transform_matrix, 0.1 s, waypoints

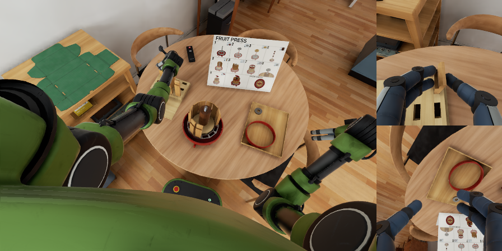R 491 -439 1000, 30 12 -95, -38 93 0, 55, tips 0 -36 145, 12 36 147, -12 35 147. L 787 405 865, 18 69 -71, 97 -24 0, 12, tips 0 15 145, 12 -13 146, -12 -15 146. Base. Camera 93 17 1619, 41 12 -91, 29 -96 0
right matrix: -0.876 -0.377 0.300 0.491 -0.356 0.926 0.123 -0.439 -0.324 0.001 -0.946 1.000; gripper: 0.055; thumb: 0.000 -0.036 0.145; index: 0.012 0.036 0.147; middle: -0.012 0.035 0.147
left matrix: 0.170 0.970 0.176 0.787 0.686 -0.245 0.685 0.405 0.708 0.004 -0.706 0.865; gripper: 0.012; thumb: 0.000 0.015 0.145; index: 0.012 -0.013 0.146; middle: -0.012 -0.015 0.146
base: 0.000 0.000 0.000

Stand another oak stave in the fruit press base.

right matrix: -0.875 -0.382 0.299 0.491 -0.361 0.924 0.125 -0.440 -0.324 0.002 -0.946 1.000; gripper: 0.056; thumb: 0.000 -0.037 0.145; index: 0.012 0.036 0.146; middle: -0.012 0.036 0.146
left matrix: 0.184 0.967 0.179 0.786 0.680 -0.256 0.686 0.405 0.709 -0.005 -0.705 0.866; gripper: 0.000; thumb: 0.000 0.009 0.143; index: 0.012 -0.010 0.146; middle: -0.012 -0.010 0.146
base: 0.000 0.001 0.001
